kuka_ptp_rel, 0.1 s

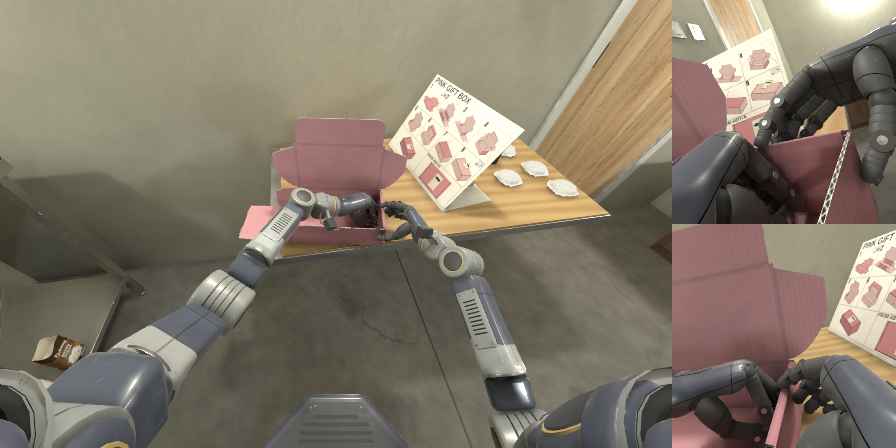R joints 64 20 -69 94 54 -34 16, 575 -133 839, 38 72 -59, 92 -25 29, 79, tips 16 2 124, 27 98 125, 3 93 125, -12 88 122, -28 90 109. L joints -3 51 -32 35 95 -53 -67, 615 -116 798, -2 -58 -81, -45 73 -51, 0, tips 11 -41 120, 22 -46 124, 4 -50 125, -12 -51 122, -27 -53 109. Torso joints 507. Base. Head 0 49. Camera 109 0 1366, 66 0 -75, 0 -100 0

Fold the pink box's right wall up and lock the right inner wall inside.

R: PTP_REL {A1 -0.04, A2 -0.01, A3 0.01, A4 0.03, A5 -0.10, A6 0.00, A7 0.08}
R: GRIP(63.5)
L: PTP_REL {A1 1.79, A2 -0.79, A3 -0.18, A4 1.72, A5 -0.61, A6 -1.13, A7 0.51}
